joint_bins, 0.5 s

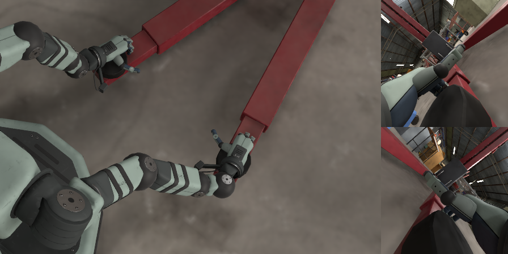R joints 47 0 -68 42 27 55 83, 598 -372 113, 51 7 -86, 85 15 51, 0, tips 94 36 50, 17 36 99, 4 37 98, -10 38 96. L joints 74 -12 -1 58 -1 52 -3, 609 60 120, 49 -13 -86, -84 20 -51, 0, tips 94 -37 50, 17 -36 99, 4 -37 98, -9 -39 96. Torso joints 172. Camera -12 -475 1876, 30 13 -95, 61 -79 8

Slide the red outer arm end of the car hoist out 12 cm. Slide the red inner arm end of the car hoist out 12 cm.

125 118 144 166 158 156 146 1 128 128 128 128 127 127 127 126 127 128 127 127 138 128 129 171 128 157 127 2 128 128 128 128 131 126 129 131 125 128 130 127 129
